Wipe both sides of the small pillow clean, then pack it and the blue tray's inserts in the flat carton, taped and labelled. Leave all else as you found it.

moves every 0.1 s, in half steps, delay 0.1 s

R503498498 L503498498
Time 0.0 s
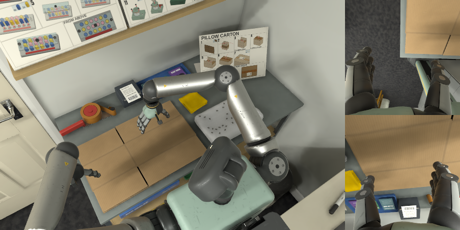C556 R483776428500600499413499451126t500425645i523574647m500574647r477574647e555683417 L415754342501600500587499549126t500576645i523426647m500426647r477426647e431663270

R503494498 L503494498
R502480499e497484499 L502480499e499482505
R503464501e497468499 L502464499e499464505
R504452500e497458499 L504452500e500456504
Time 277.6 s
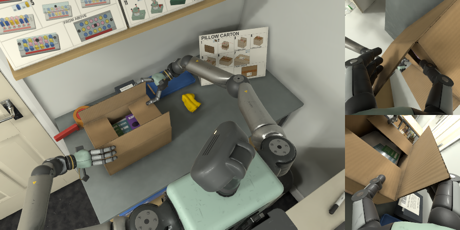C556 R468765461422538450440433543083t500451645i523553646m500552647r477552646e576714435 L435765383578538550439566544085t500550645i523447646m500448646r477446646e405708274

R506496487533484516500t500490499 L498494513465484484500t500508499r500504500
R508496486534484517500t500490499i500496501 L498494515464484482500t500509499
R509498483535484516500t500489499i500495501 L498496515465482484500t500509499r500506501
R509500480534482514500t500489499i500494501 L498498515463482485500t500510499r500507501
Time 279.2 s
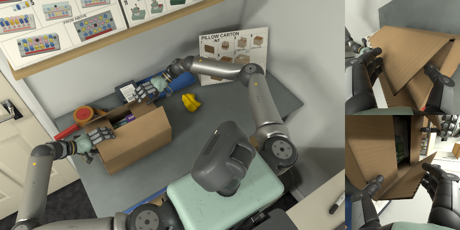C556 R470762451428553454458415468087t500447645i523551646m500552646r477552646e585700437 L433762392572552545457585470087t500553645i523447646m500448646r477449646e404706285

R506506499503500493500 L499504498494498506500
R509504499506500487500t500486498 L497500499493498511500
R511498498509502480500 L495496499490500518500t500511498
R513496499512502477500t500485497i500502500m500501500r500502500 L492494498487502522500t500513498i500498500m500499500r500498500
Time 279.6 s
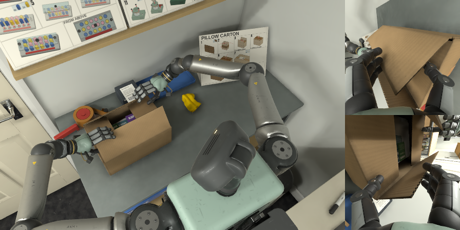C556 R471762452430556456455417467088t500447645i523552646m500552646r477552646e584698436 L433761392570556545454583468089t500553645i523448646m500447647r477448647e403705285

R514496501511502475500t500485497m500502500 L492492498487502524500t500513498
R513496499510502478500t500488498 L492494498488500523500t500513498m500499500r500498500
R513498499511500479500t500489498i500504500m500503500r500503500 L493496500489500521500t500511498i500497500m500497501r500497500e500474523
R512498497510498482500t500503501i500502500m500500501r500502500 L495498499489500516500t500505499i500498500m500499501r500498500
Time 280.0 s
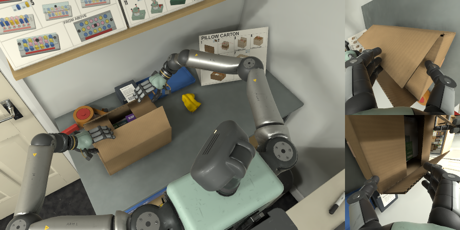C556 R473760453441571462440430462106t500433643i523553647m500557646r477554646e580687435 L430760392559571538440570462103t500564644i523446646m500444646r477446647e403699289

R514500496508498486500t500506502i500505500m500502501r500505500 L492498498489498513500t500498501i500495500m500497501r500495500
R514502496509500488500t500509502i500502500m500499501r500502500 L493498500491498512500t500493502i500498500m500500501r500497500
R514502496508500490500t500503502i500505500m500501501r500505500 L494500501493500511500t500496502i500495500m500498500r500495500
R513504495507498491500t500502501i500503500m500498501r500502500 L494502501493500509500t500497501i500497500m500501500r500497500
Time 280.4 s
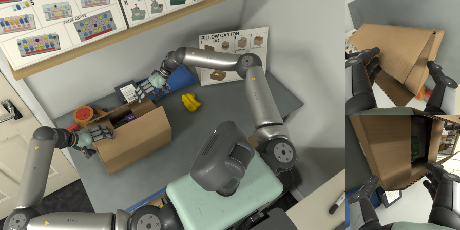C556 R475760453448579467434438458106t500438644i523557647m500562646r477557646e578682433 L428760391552579533433562459107t500563644i523443647m500439647r477442647e403696292

R511506496505498492500t500497501i500506500m500501501r500505500 L494504501495498508500t500502500i500494500m500498500r500495499
R511506496505498492500t500499500i500502500m500497501r500502500 L494504501495498508500t500501500i500498500m500501501r500498500
R511506496503498493500t500496500i500504500m500499501r500505500 L494504501t500504500i500496500m500499501r500496500
R509504495i500503500 L497502502498498504500m500501501
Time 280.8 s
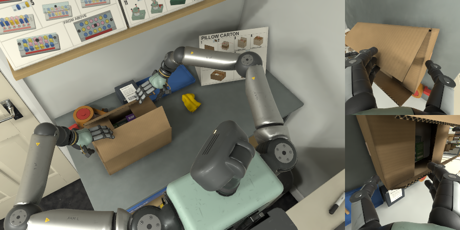C556 R477761453451582469431442456112t500437645i523562647m500566646r477561647e577681433 L427761391549582531431558457112t500563645i523438647m500434646r477439647e404696294

Lm500503501
Rm500495502
Lm500505502
Rm500494502 Lm500506502
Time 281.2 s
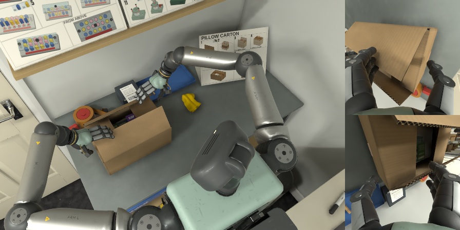C556 R477761453452582469431443456116t500434645i523564647m500568646r477564647e577681432 L426761391548582530430557457117t500566645i523436647m500432646r477436647e404695294

Rm500493502 L501500502
R507506491501498497500 L498504504502498508500m500507502
R510510489500498496500m500492501 L495506508508498514500
R511514487498498492500 L491510512514496520500m500507501
R512516486495498491500m500491501 L489514516517496525500m500508501
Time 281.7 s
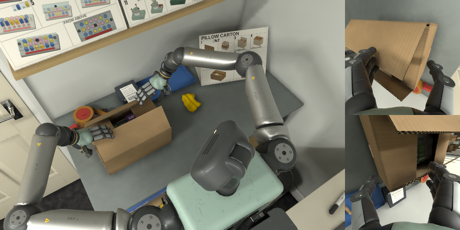C556 R478763451454583468429444456115t500434645i523564647m500567646r477564647e577681432 L425762393541584536426553460116t500567645i523436647m500433646r477436647e403696292

R512520486496500493500m500491502 L489516516521496527500
R512522486494500494500m500491502 L490518515524496525500m500509502
R512524486494498494500m500490503 L493518511522496522500m500510502
R511526487494498494500m500489503 L492518510518498519500
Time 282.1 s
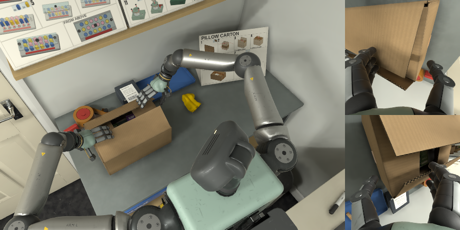C556 R480766449457583465427445459116t500434645i523564647m500567646r477564647e576682433 L423765396527583549418547467116t500567645i523436647m500433646r477436647e403698287

R510530489 L493522509512498512500m500510503
R510532489m500488503 L495526508m500510503
R509534492 L496528505496498500500m500510503
R508534493504500500500m500487503e498506501 L498528504489498497500
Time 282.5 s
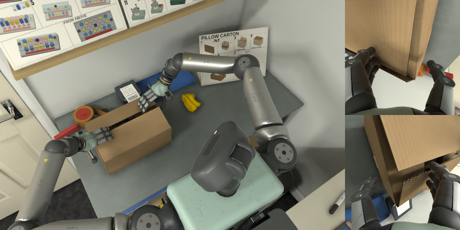C556 R481772446458583463427445459115t500434645i523564647m500566646r477564647e576686433 L421770398523581554416544469113t500567645i523434646m500436647r477436647e404701284

R507532496e501506502 L499530503483498491500i500502501
R507528496507502500500 L500528500479500489500i500503501
R506524499508502502500m500488502 L502526499475500489500m500505501
R506518499507500503500i500499500 L503522498474500488500e501488560
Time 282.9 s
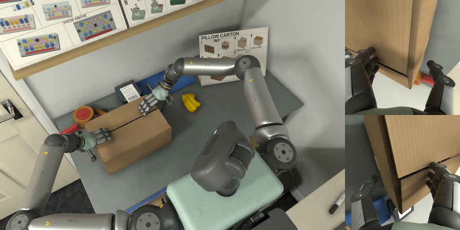C556 R481777446456583466428445457113t500434645i523565647m500564647r477565647e578687434 L421776399530585543420547462111t500567645i523434646m500438648r477436647e403701293

R507516500505500501500 L504520495473500486500i500504501m500504500
R505514501507502500500 L504520495474500488500m500503500
R505510501505502501500m500490502 L504516495480500491500
R504506500 L504510495487500494500i500504501m500503501
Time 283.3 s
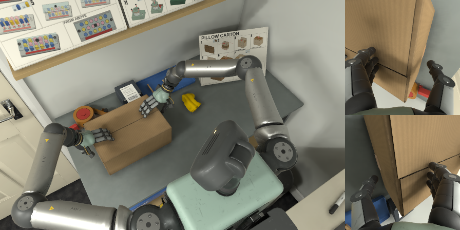C556 R481780446454583469430445455111t500434645i523564647m500563647r477565647e579688435 L421779398538588529425548455112t500567645i523434646m500437647r477436647e404699302

R504504500502500499500m500492502
hold
Rm500493502 Lm500504501r500501500
Li500505501
Rm500494501 Lm500503501
R507496500
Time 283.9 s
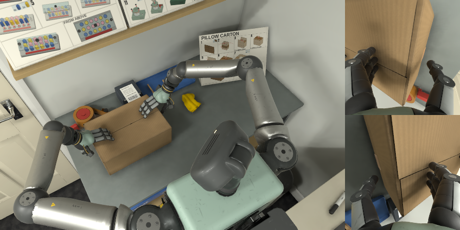C556 R481780446454583470430445455111t500434645i523564647m500563647r477565647e580688435 L421779398541587527426549453113t500566645i523435646m500436646r477435646e404699305

R510490501t500502500i500498500m500498500r500498500
R518484499502502499500t500506500i500495500m500501500r500495500 Lr500502500
R525484495502504499500t500509500i500492500m500503499r500491500 Li500505501
R530492491500504500500t500511500i500490500m500504499r500489500 Lm500503501r500503501
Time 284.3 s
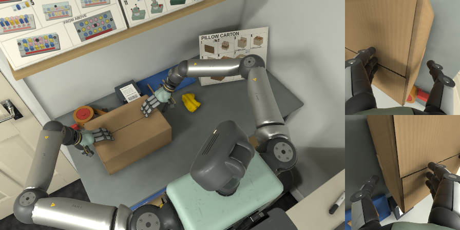C556 R484778446454584471429445455107t500437645i523561647m500562647r477562647e582687435 L421779398541587527426549453113t500567645i523435646m500436646r477434646e404699305

R532502490500504500500t500501501i500499501m500498500r500499501 Lr500504501
R522512494t500509502i500496501m500491501r500496501 Li500505501m500502501
R510516497t500497500i500498500m500497500r500498500 Li500505502r500504502
R503516498t500501499m500496499r500501499 Li500505502r500504502
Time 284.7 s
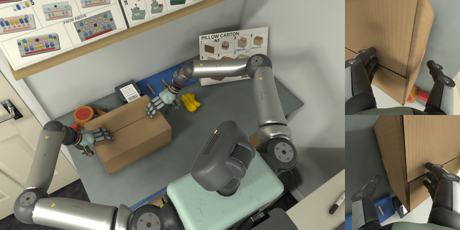C556 R489779444453584472428445457096t500444646i523557647m500559647r477557647e588687435 L421779398541587527426549453113t500567645i523435646m500436647r477435646e404699305

R503514498t500500499i500502500m500502500 L501504495
R503512498t500502499r500501500 L489488490
Rt500503500 L475470485497496502500t500498500i500504500
Ri500495501m500496501r500495501 L459462497496480500500t500495500i500504499m500505499r500504499
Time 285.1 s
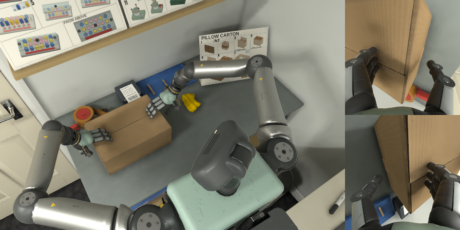C556 R489780445452583472429444457100t500444645i523561646m500562647r477561646e589688435 L419777397540588526426548453112t500567645i523438648m500437647r477437647e404699305

Rt500503501i500494501m500495501r500493502 L447468513495460499500t500491500i500504499m500507499r500506499
Rr500493501 L441480530492440498500t500489500i500507499m500509499r500509499
L437488542492428498500t500490500i500509500m500510500r500510500
Rt500501500 L436492550492422498500t500492500i500511500m500511500r500511500
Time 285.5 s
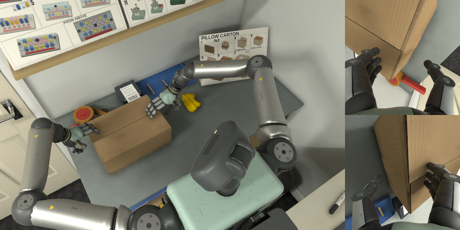C556 R489780444452583472429444457095t500447646i523559646m500560647r477558646e589688436 L405771402528589536454545424092t500556645i523446647m500447646r477446646e404698304

L436498552493420500500t500493500i500511500m500512500r500511500e505500532
Rm500497500 L437510551494420501500t500494500i500512500m500512500r500512500
L441522554495420503500t500493500i500512500m500510500r500511500
L444538554496420505500t500492500i500505500m500505500r500505500
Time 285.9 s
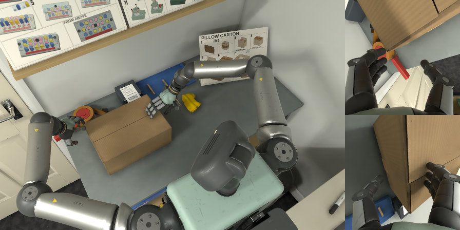C556 R489780444452583471429444457094t500448646i523559646m500560647r477558646e589688436 L392773412508591541500541409074t500551645i523457647m500459646r477458647e405698310

L448548557495420508500t500491500i500505500m500504500r500505500
Rr500496501 L454548551495428508500t500491500
L464540545497440507500t500499500i500503500m500503500
L474528530497458507500t500491499i500507499m500507499r500507499
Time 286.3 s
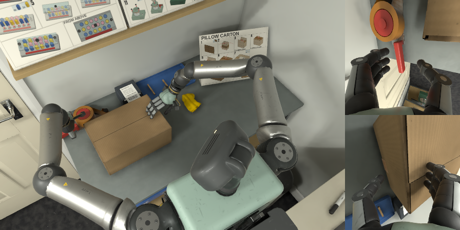C556 R489780444452583471429444457094t500448646i523559646m500560646r477558646e589688436 L380782424483592534547538421061t500542645i523463647m500463646r477463647e410703326

L484518516499474505500t500498500i500501500m500501500r500501500
L494506506500488504500t500497500i500501500r500501500
L500502500t500499500i500497500m500497500r500497500
Li500498500m500498500r500498500
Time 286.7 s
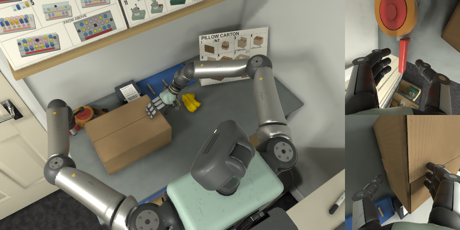C556 R489780444452583471429444457094t500448646i523559646m500560646r477559646e589688436 L376786427475592530559539430056t500539645i523466646m500466646r477466646e415706335

hold
hold
hold
hold
L502498499
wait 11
R503512498 L500506500
R503514498 L497516502499498498500
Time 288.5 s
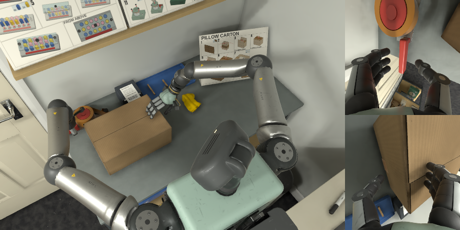C556 R489780444452583471429444457094t500448646i523559646m500560646r477559646e589688436 L376786428475592530559539429056t500538645i523464646m500465646r477465646e415706336

R502516496 L492530507
R502518496 L490542511497498499500
L489546513
L489544513
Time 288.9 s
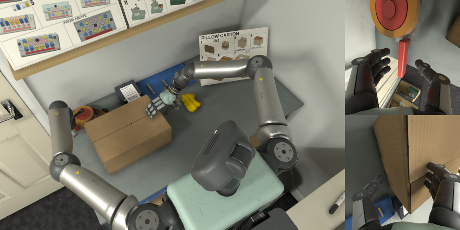C556 R489780444451582471430443457095t500448646i523560646m500561646r477559646e589688436 L375792429475593529560538430056t500538645i523464646m500465646r477464646e418709340

L491536508500500500500
L494528506
L498516504
L498510501
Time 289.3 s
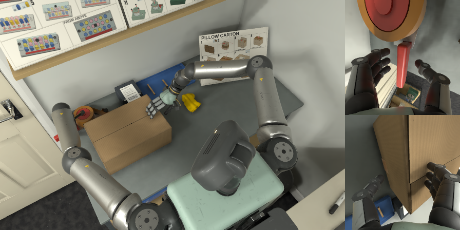C556 R489780445451582471430443457095t500448646i523560646m500561646r477560646e590688436 L372801432476593528560537430056t500538645i523464646m500465646r477464646e425715349

L499504498
hold
hold
hold
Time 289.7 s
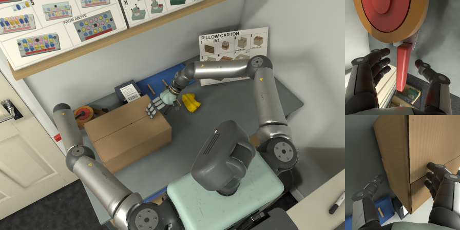C556 R489780445451582471430443457095t500448646i523560646m500561646r477560646e590688436 L372802432475593528560537430056t500538645i523464646m500465646r477464646e426716349

hold
hold
L501500495
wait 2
L502498496
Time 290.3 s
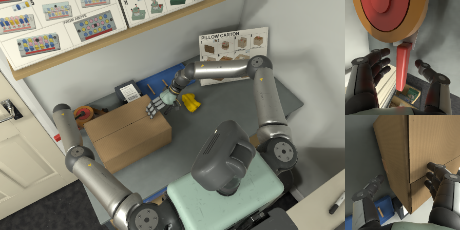C556 R489780445451582471430443457095t500448646i523560646m500561646r477560646e590688436 L372802432475593528560538430056t500538645i523464646m500465646r477464646e425716349

hold
Lt500497500i500503500m500503500r500503500
Lt500495500i500505500m500505500r500505500
hold
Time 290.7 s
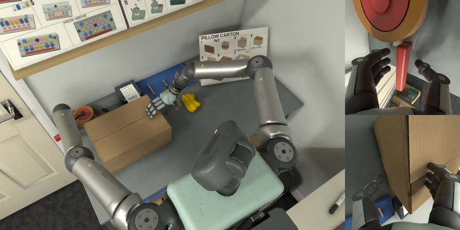C556 R489780445451582471430443457095t500448646i523560646m500561646r477560646e590688436 L372802432475593528560538430054t500537645i523465646m500465646r477465646e425716349

Lt500495500i500505500m500505500r500505500
Lt500495500i500505500m500505500r500505500
Lt500495500i500505500r500505500
Lt500495500i500505500m500505500r500505500
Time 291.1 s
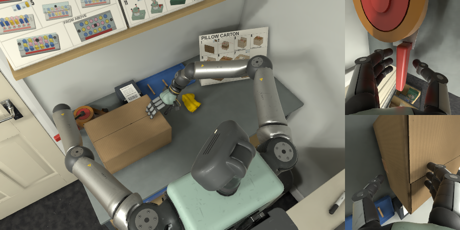C556 R489780445451582471430443457095t500448646i523560646m500561646r477560646e590688436 L372802432475593528560537430043t500532645i523471646m500471646r477471646e425716349

Lt500495500i500505500m500504500r500505500
Lt500495500i500505500m500504500r500505500
Lt500495500i500505500m500504500r500504500
Lt500495500i500505500m500504500r500504500
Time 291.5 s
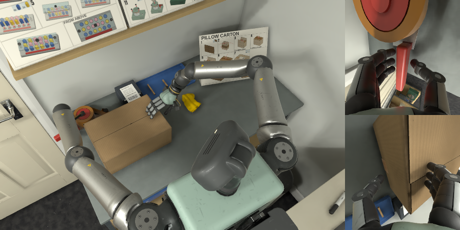C556 R489780445451582471430443457095t500448646i523560646m500561646r477560646e590688436 L372802432475593528560538430032t500526645i523478646m500476646r477477646e425716349

Lt500495500i500505500m500504500r500504500
Lt500495500i500505500m500504500r500504500
Lt500495500i500505500m500504500r500504500
Lt500495500i500499500m500504500r500504500
